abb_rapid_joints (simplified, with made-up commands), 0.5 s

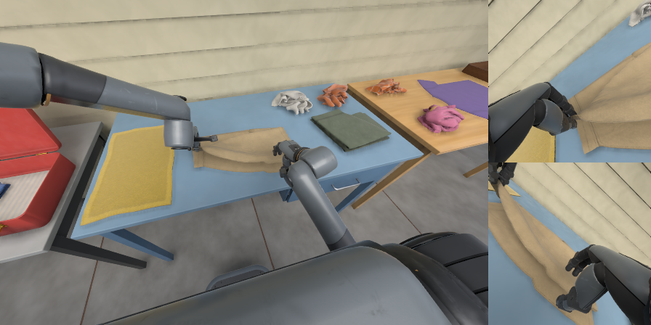R joints -15 19 -10 135 2 -67 18, 484 -260 890, 24 0 -97, 97 0 24, 50, tips 17 13 124, 27 80 125, 6 80 125, -16 80 121. L joints 116 40 -125 96 -117 41 -79, 607 53 918, 13 0 -99, -99 -2 -13, 0, tips 17 -41 124, 24 -57 126, 6 -58 125, -13 -49 121. Torso joints 643. Base. Head -14 52. Camera 123 -19 1391, 60 -15 -78, -25 -97 0
T_ROB_R: MoveAbsJ [-15.1,19.4,-10.2,135.5,2.2,-67.1,18.5], v10, fine, tool0;
T_ROB_R: g_MoveTo 50.0;
T_ROB_R: Set_thumb [16.8,13.4,123.9];
T_ROB_R: Set_index [26.6,80.0,124.9];
T_ROB_R: Set_middle [5.6,79.9,124.8];
T_ROB_R: Set_ring [-15.6,80.3,120.8];
T_ROB_L: MoveAbsJ [116.0,40.0,-124.7,95.9,-117.4,41.1,-79.0], v10, fine, tool0;
T_ROB_L: g_MoveTo 0.3;
T_ROB_L: Set_thumb [16.6,-40.7,124.1];
T_ROB_L: Set_index [24.4,-57.1,125.8];
T_ROB_L: Set_middle [5.6,-57.9,125.4];
T_ROB_L: Set_ring [-12.7,-48.6,121.1];
Set_torso [642.6];
Set_base [0.0,0.0,0.0];
Set_head [-14.3,51.6];

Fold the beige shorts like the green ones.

T_ROB_R: MoveAbsJ [-15.0,19.5,-10.2,135.5,2.2,-67.2,18.5], v10, fine, tool0;
T_ROB_R: Set_thumb [17.1,13.2,123.1];
T_ROB_R: Set_index [26.7,80.7,125.1];
T_ROB_R: Set_middle [5.6,79.5,124.7];
T_ROB_R: Set_ring [-15.2,80.4,120.7];
T_ROB_L: MoveAbsJ [117.5,40.2,-124.9,91.2,-109.9,39.0,-87.3], v80, fine, tool0;
T_ROB_L: g_MoveTo 0.0;
T_ROB_L: Set_thumb [20.7,-71.3,109.4];
T_ROB_L: Set_index [22.4,-36.6,117.1];
T_ROB_L: Set_middle [5.6,-46.4,120.2];
T_ROB_L: Set_ring [-13.2,-48.7,121.0];
Set_base [0.0,-0.1,0.0];
